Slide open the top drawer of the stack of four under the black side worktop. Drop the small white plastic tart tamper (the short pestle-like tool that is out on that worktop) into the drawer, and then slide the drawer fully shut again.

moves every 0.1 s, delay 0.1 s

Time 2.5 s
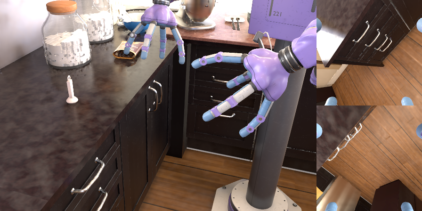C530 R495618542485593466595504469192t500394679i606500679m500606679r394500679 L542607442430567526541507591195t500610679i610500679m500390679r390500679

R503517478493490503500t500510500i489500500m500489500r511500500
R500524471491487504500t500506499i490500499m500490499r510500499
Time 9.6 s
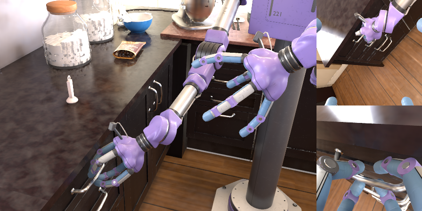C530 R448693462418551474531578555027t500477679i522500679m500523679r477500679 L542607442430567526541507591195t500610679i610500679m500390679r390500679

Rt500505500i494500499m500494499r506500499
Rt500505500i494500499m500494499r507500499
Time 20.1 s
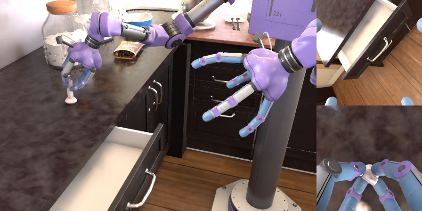C530 R414646538448585489544538582024t500479679i519500679m500522679r484500680 L542607442430567526541507591195t500610679i610500679m500390679r390500679

R500499500i483500491m500483491
R500495500i486500493r512501493
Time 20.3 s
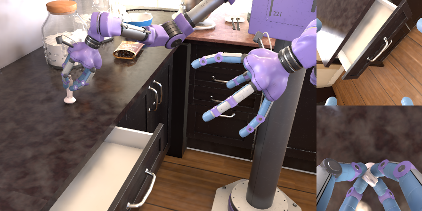C530 R414647538448585489544538582019t500481678i515500678m499520678r485499678 L542607442430567526541507591195t500610679i610500679m500390679r390500679

R500488500i486499493m502485492
R500480500t500509495m502484492r512501493
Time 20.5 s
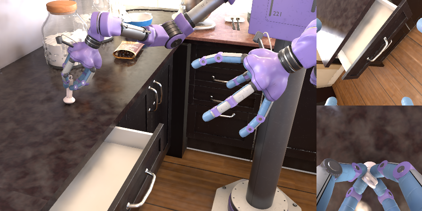C530 R414645538448585489544538582019t500482678i515501678m499520678r485499677 L542607442430567526541507591195t500610679i610500679m500390679r390500679

R500474500t500510495i486499492r513501492
R500473500i485499492m503483491
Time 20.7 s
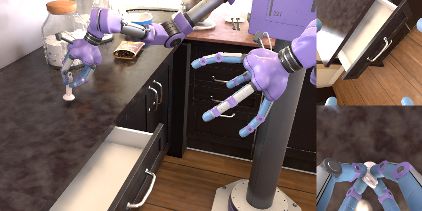C530 R414641538448585489544538582019t500482678i515500678m499520678r485499678 L542607442430567526541507591195t500610679i610500679m500390679r390500679

R500477500t500511494i483499490m503481489r515501491
R500487500t500513493i481499489m503479488r517501490
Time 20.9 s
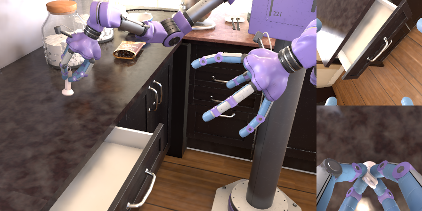C530 R414635538448585489544538582019t500482678i515500678m499520678r485499677 L542607442430567526541507591195t500610679i610500679m500390679r390500679

R500495500i480499488m502478487
hold
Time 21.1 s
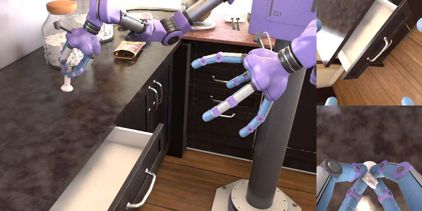C530 R414633538448585489544538582018t500482678i515500678m499520678r486500677 L542607442430567526541507591195t500610679i610500679m500390679r390500679

Rm503479487r517502490
R500500499500501500500
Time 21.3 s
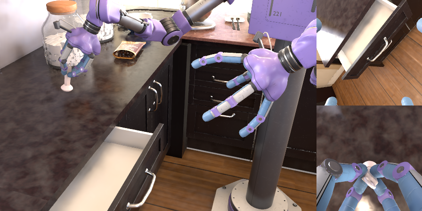C530 R414633538448585489544538582018t500482678i515501678m499520678r486500677 L542607442430567526541507591195t500610679i610500679m500390679r390500679

R504501494498504498500
R509501487495508496500
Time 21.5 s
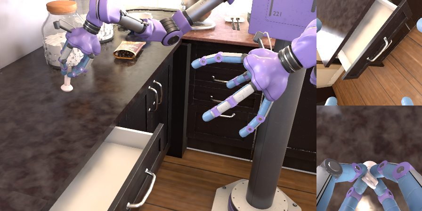C530 R415633537449585489546538580018t500482678i515500678m499520678r486500677 L542607442430567526541507591195t500610679i610500679m500390679r390500679

R513502481492511495500
R516502477491514494500
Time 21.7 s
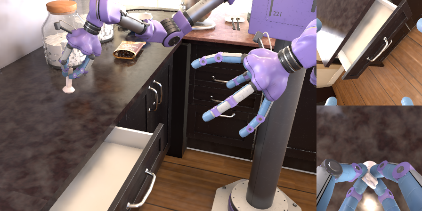C530 R417633533451586488554541574018t500482678i515500678m499520678r486500677 L542607442430567526541507591195t500610679i610500679m500390679r390500679

R517503475490515493500
R517502475490515493500
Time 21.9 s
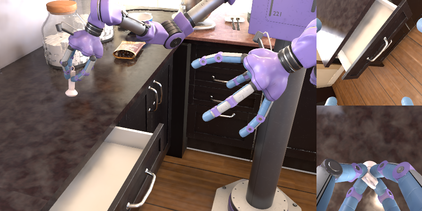C530 R421634528454588487564543564018t500482678i515500678m499520678r486500677 L542607442430567526541507591195t500610679i610500679m500390679r390500679

R517503476490514493500
R518502476490514494500
